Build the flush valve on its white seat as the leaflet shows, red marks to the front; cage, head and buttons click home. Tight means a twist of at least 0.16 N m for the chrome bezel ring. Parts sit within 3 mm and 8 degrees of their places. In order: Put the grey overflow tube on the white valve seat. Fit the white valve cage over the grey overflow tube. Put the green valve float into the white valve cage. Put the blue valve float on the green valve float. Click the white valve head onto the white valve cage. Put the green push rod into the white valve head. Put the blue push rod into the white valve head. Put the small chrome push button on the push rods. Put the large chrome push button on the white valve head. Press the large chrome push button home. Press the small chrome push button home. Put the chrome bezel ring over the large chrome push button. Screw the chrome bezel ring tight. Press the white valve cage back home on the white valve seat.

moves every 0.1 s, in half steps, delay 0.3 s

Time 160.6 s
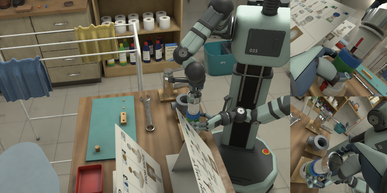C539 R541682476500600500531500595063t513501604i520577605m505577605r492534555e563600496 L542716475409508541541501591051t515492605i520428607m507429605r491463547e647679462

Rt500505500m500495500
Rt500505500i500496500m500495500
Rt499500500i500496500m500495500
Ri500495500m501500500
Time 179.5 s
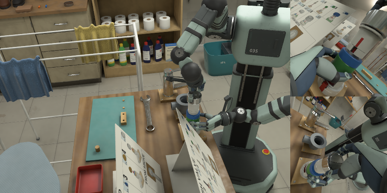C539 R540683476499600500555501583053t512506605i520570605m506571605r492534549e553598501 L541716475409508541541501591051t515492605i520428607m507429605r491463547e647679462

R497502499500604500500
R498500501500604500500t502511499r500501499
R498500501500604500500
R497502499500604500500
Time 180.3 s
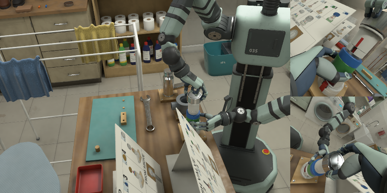C539 R540683476500600501587500451052t512506604i520571605m505571605r492536547e539586526 L541716475409508541541501591051t515492605i520428607m507429605r491463547e648679462

R498500501501604502500
R498500501501596502500t501507500i499496500m500495499
R498500501498562501500t500502500i500498500m500498500
Rt500499500i500499500m500499500
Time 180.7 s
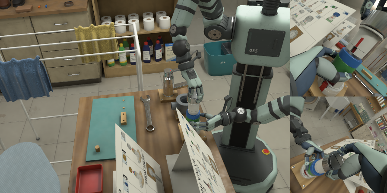C539 R540683476500600500530500405052t513506604i520571605m505571605r492536547e548579533 L541716475409508541541501591051t515492605i520428607m507429605r491463547e648679462

Ri500501500m500501500
Rt500499500
Rt500499500i500501500m500501500
R497500499t500497500i500502500m500502500
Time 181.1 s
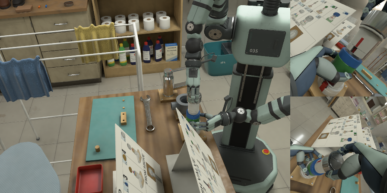C539 R541683476500600499484499401054t512506604i520572605m505573605r492536547e563576530 L541716475409508541541501591051t515492605i520428607m507429605r491463547e647679462

Rt500496500i500504500m500504500
Rm500503500
Rr500499504
R497502499502494499500
R497502499502460499500r500499505
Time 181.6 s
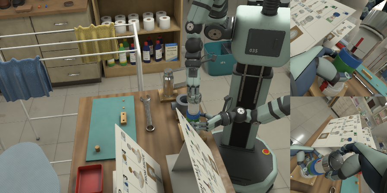C539 R540683476500600499484499401060t512503604i520575605m505576605r492536547e563576530 L541716475409508541541501591051t515492605i520428607m507429605r491463547e648679462

R497502499502420499500r500499505
R496502501499400498500
R496502501499396498500t500501500
R497500499500396500500r500500501
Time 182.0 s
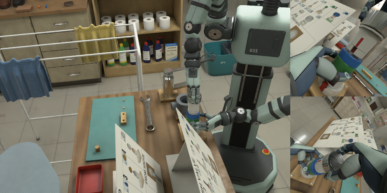C539 R541683476500600500495500400064t512501604i520577605m505577605r492535551e559577531 L542716475409508541541501591051t515492605i520428607m507429605r491463547e647679462

R500500500500394500500
R500500500500394500500
R498502501499396498500
R498502501502398499500
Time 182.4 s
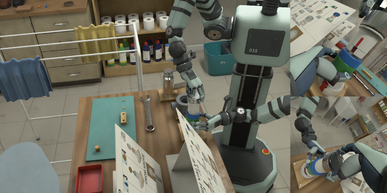C539 R540683476500600500563500422063t512501604i520577605m505577605r492534555e542582531 L541716475409508541541501591051t515492605i520428607m507429605r491463547e648679462

R498502501502398499500
R498500501500396500500
R498500501500396500500
R498500501500396500500
